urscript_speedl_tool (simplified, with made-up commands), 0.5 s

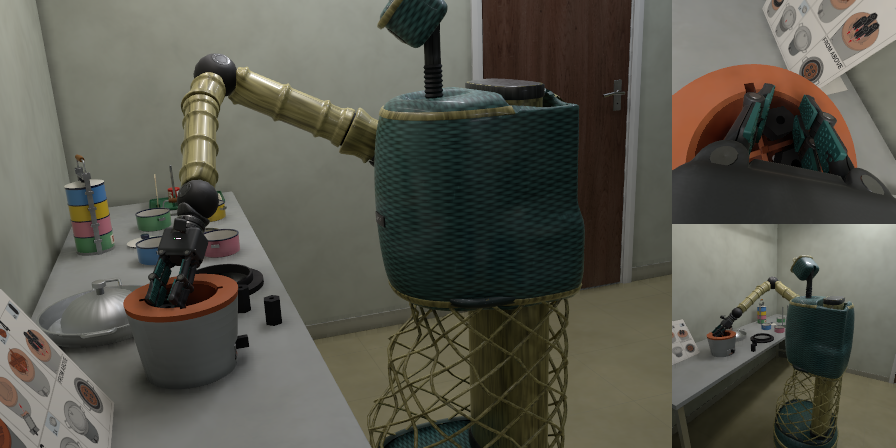R -364 471 1223, -20 64 -74, -97 -1 26, 35. Base. Camera 639, -2 27 96, 100 8 0

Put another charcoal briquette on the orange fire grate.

speedl(in_tool([-0.001, 0.001, 0.000, 0.00, 0.00, 0.00]), a=5)
rq_move(140)
set_base([0.000, 0.000, 0.000])
